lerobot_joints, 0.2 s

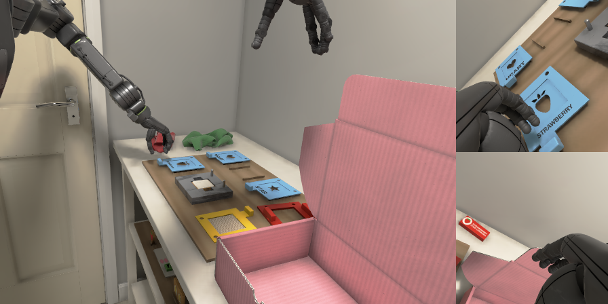R joints 124 14 -110 87 88 -69 74, 575 8 1271, 0 0 -100, 100 0 0, 81, tips 13 -10 103, 18 89 104, 3 90 105, -11 90 102, -24 88 86. L joints 58 99 -105 113 17 -26 84, 350 488 927, 0 0 -100, -96 -28 0, 31, tips 13 -17 104, 18 -61 105, 3 -61 105, -11 -62 102, -23 -63 92. Torso joints 849. Base. Camera 405 -477 1262, 17 93 -33, 99 -15 7
{"right_j1.pos": 123.5, "right_j2.pos": 14.3, "right_j3.pos": -109.9, "right_j4.pos": 86.8, "right_j5.pos": 87.7, "right_j6.pos": -69.2, "right_j7.pos": 73.5, "right_grip.pos": 100, "right_thumb_x.pos": 12.5, "right_thumb_y.pos": -10.4, "right_thumb_z.pos": 103.3, "right_index_x.pos": 17.7, "right_index_y.pos": 89.0, "right_index_z.pos": 104.3, "right_middle_x.pos": 3.3, "right_middle_y.pos": 89.6, "right_middle_z.pos": 105.3, "right_ring_x.pos": -10.5, "right_ring_y.pos": 89.9, "right_ring_z.pos": 102.2, "right_little_x.pos": -23.7, "right_little_y.pos": 87.8, "right_little_z.pos": 85.8, "left_j1.pos": 58.4, "left_j2.pos": 98.7, "left_j3.pos": -104.7, "left_j4.pos": 113.2, "left_j5.pos": 17.3, "left_j6.pos": -25.7, "left_j7.pos": 83.9, "left_grip.pos": 39, "left_thumb_x.pos": 12.5, "left_thumb_y.pos": -17.5, "left_thumb_z.pos": 104.5, "left_index_x.pos": 17.5, "left_index_y.pos": -61.0, "left_index_z.pos": 105.2, "left_middle_x.pos": 3.2, "left_middle_y.pos": -61.4, "left_middle_z.pos": 105.1, "left_ring_x.pos": -10.7, "left_ring_y.pos": -62.4, "left_ring_z.pos": 102.4, "left_little_x.pos": -23.5, "left_little_y.pos": -63.4, "left_little_z.pos": 91.9, "t1.pos": 849.0, "forward.pos": 0.0, "left.pos": 0.0, "turn_left.pos": 0.0}

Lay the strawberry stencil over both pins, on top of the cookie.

{"right_j1.pos": 123.6, "right_j2.pos": 14.3, "right_j3.pos": -109.9, "right_j4.pos": 86.9, "right_j5.pos": 87.6, "right_j6.pos": -69.2, "right_j7.pos": 73.6, "right_grip.pos": 100, "right_thumb_x.pos": 12.5, "right_thumb_y.pos": -10.3, "right_thumb_z.pos": 103.3, "right_index_x.pos": 17.8, "right_index_y.pos": 89.0, "right_index_z.pos": 104.3, "right_middle_x.pos": 3.3, "right_middle_y.pos": 89.6, "right_middle_z.pos": 105.3, "right_ring_x.pos": -10.6, "right_ring_y.pos": 89.9, "right_ring_z.pos": 102.2, "right_little_x.pos": -23.7, "right_little_y.pos": 87.8, "right_little_z.pos": 85.8, "left_j1.pos": 58.8, "left_j2.pos": 96.6, "left_j3.pos": -107.7, "left_j4.pos": 111.3, "left_j5.pos": 11.9, "left_j6.pos": -27.0, "left_j7.pos": 91.2, "left_grip.pos": 39, "left_thumb_x.pos": 12.6, "left_thumb_y.pos": -16.8, "left_thumb_z.pos": 104.7, "left_index_x.pos": 17.7, "left_index_y.pos": -61.2, "left_index_z.pos": 105.2, "left_middle_x.pos": 3.2, "left_middle_y.pos": -62.0, "left_middle_z.pos": 105.4, "left_ring_x.pos": -10.7, "left_ring_y.pos": -62.2, "left_ring_z.pos": 102.4, "left_little_x.pos": -23.4, "left_little_y.pos": -63.3, "left_little_z.pos": 91.9, "t1.pos": 849.0, "forward.pos": 0.0, "left.pos": 0.0, "turn_left.pos": 0.0}
